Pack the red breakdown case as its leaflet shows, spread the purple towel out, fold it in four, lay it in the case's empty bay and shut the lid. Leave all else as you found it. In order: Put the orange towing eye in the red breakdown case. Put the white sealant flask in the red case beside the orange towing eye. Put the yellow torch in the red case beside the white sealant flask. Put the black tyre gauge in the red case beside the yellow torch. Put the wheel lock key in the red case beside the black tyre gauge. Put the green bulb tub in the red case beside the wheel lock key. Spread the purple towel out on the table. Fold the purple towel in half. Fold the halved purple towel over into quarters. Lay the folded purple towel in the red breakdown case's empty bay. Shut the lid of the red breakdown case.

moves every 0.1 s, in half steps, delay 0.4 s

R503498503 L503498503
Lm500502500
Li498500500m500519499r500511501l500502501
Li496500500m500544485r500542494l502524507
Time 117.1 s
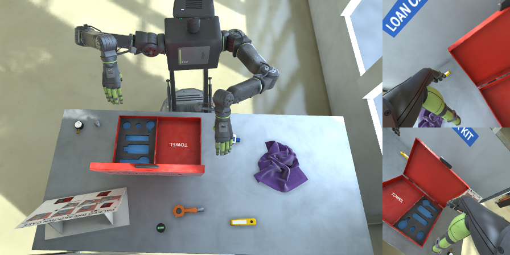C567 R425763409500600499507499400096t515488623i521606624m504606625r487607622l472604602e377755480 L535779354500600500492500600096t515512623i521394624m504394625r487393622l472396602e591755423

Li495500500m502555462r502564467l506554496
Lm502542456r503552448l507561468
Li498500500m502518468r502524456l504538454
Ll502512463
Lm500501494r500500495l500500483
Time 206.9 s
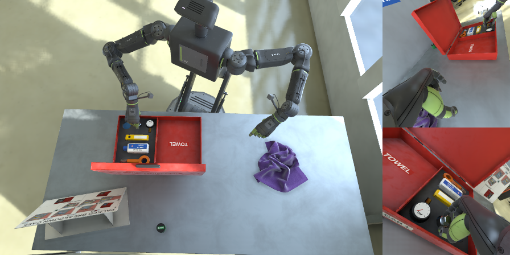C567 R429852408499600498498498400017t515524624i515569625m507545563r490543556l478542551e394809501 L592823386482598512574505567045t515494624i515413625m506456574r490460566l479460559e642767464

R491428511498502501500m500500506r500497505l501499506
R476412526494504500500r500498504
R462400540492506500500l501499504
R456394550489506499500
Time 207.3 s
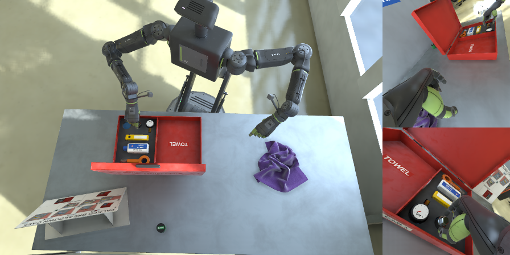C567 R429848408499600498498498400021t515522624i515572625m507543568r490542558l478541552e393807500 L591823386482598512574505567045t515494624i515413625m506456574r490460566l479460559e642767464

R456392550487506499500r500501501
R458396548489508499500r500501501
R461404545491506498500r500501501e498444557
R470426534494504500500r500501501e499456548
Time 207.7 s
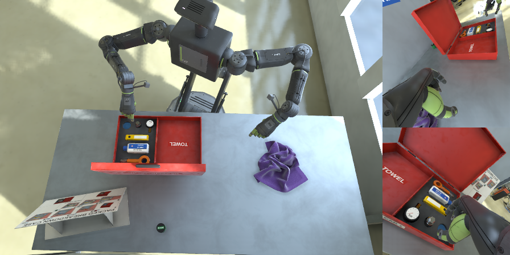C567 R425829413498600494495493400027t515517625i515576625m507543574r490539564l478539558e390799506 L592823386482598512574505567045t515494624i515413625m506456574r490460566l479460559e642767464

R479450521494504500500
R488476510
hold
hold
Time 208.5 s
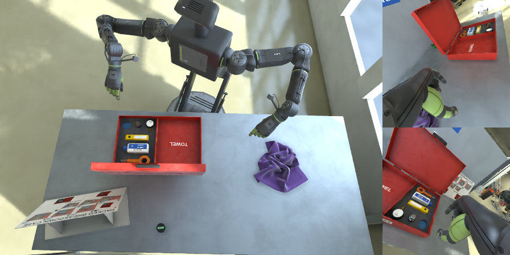C567 R414800427498598482489482402027t515517625i515576625m507543574r490540566l479539559e388783525 L591823386482598512574505567045t515494624i515413625m506456574r490460566l479460559e642767464

R498502499
hold
hold
hold
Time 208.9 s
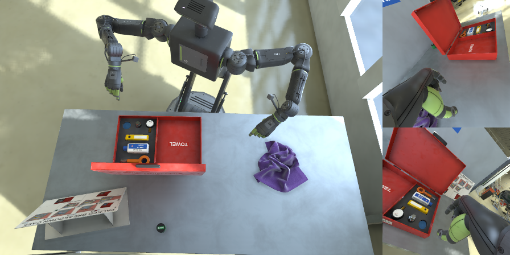C567 R414800426498598482489482402027t515517625i515576625m507543574r490540566l479539559e388783524 L591823386482598512574505567045t515494624i515413625m506456574r490460566l479460559e642767464

L499498498
L504494484500496500500
L512488461498488499500
L520480434496480499500e501486466
L524472410492472502500e498478451
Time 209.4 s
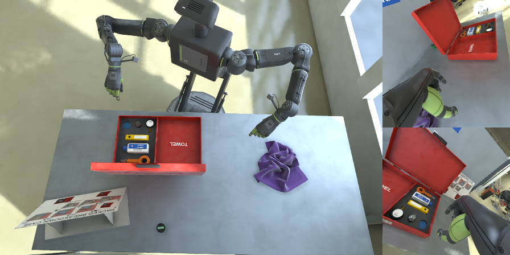C567 R413800426498598482489482402027t515517625i515576625m507543574r490540566l479539559e388783524 L591823386482598512574505567045t515494624i515413625m506456574r490460566l479460559e642767464

L525464386491466505500e496480437
L526456367488460510500e493484425
L522450354485456515500e489490420
L519448344481454522500e486500415
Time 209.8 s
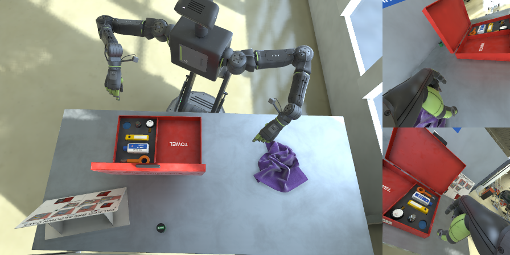C567 R413800426498598482489482402027t515517625i515576625m507543574r490540566l479539559e388783524 L595820375481598508566507575045t515494624i515413625m506456574r490460566l479460559e642766460

L519450343481452528500e481510414
L524458352481450535500e479520421
L529468363483450540500e477532428
L542480378484448544500e477540434
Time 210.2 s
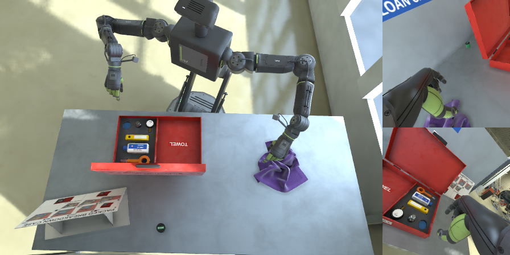C567 R413800426498598482489482402027t515517625i515576625m507543574r490540566l479539559e388783524 L599810344472596492539519590045t515494624i515413625m506456574r490460566l479460559e640762444

L552496398486450546500e476546447
L560508418488454543500
L564520440490458536500
L559524460492464531500
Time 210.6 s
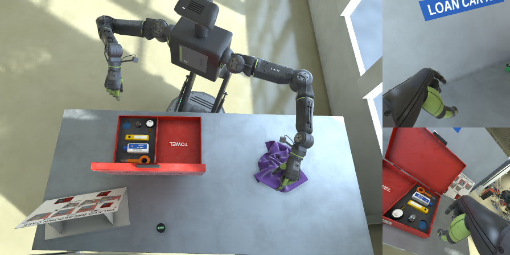C567 R413801426498598482489482402027t515517625i515576625m507543574r490540566l479539559e388783524 L604802311454583468497535594045t515494624i515413625m506456574r490460566l479460559e635767426

R499498502e502500499 L549522475495472524500e490532486
L536516488496480516500e493526490
L520510498e498512499
L507498502498496501500e500502500
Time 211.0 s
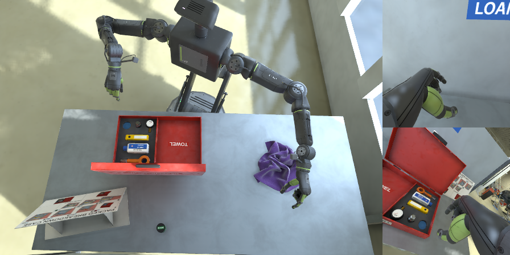C567 R413800426498598482489482402027t515517625i515576625m507543574r490540566l479539559e388783524 L617805294445564446457534584045t515494624i515413625m506456574r490460566l479460559e630777416

hold
L497496503
hold
R501502502 L499498502
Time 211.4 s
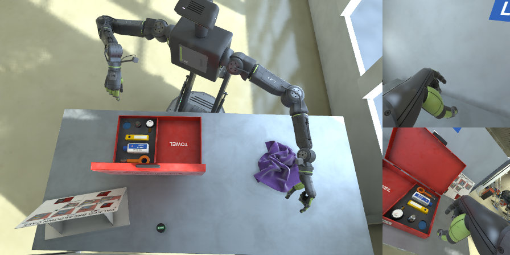C567 R413800426498598482489482402027t515517625i515576625m507543574r490540566l479539559e388783524 L624808290446557438444531577045t515494624i515413625m506456574r490460566l479460559e629782414

R499510502e499514498 L499508502e499512498
R499524504e499530498 L499524502e500528500
R499538504e499544498 L499538502e500542500
R499548502e500548500 L499544502e500548500
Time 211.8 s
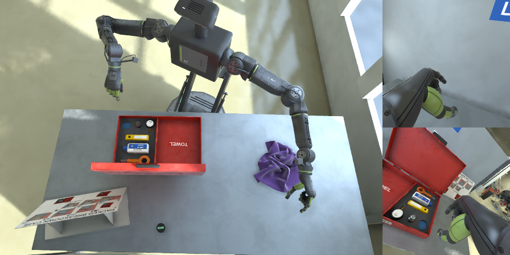C567 R413800426498598482489482402027t515517625i515576625m507543574r490540566l479539559e388783524 L623808290447557438444531577045t515494624i515413625m506456574r490460566l479460559e629782414

R499556502e501548502 L499552504e500552500
R499554502e501548504 L499552502e500552500
R499548502e501546502 L499548502e499548498
R499542502e500544500 L499540502e500542500
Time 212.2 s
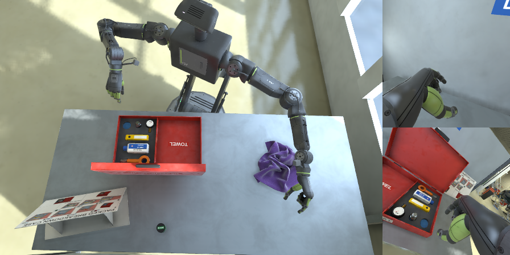C567 R414807426498598482489482402027t515517625i515576625m507543574r490540566l479539559e388789524 L623815290447557438444531577045t515494624i515413625m506456574r490460566l479460559e629788414

R499536502e499540498 L499534502e500538500
R499536502e499538498 L499532502e500538500
R498538501e499538498 L499536502e500540500
R498540501e500540500 L498538501e499540498
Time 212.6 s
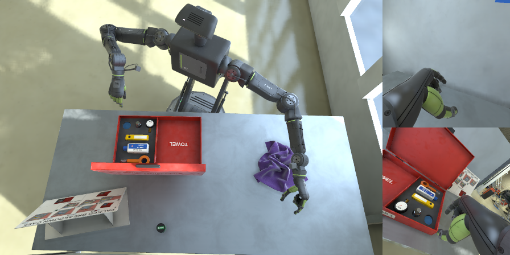C567 R414819426498598482489482402027t515517625i515576625m507543574r490540566l479539559e388799525 L623827290447557438444531577045t515494624i515413625m506456574r490460566l479460559e629799414

R498534501e499540498 L498530501e500538500
R499520502e498532494 L499516502e502528501
L499504502
hold
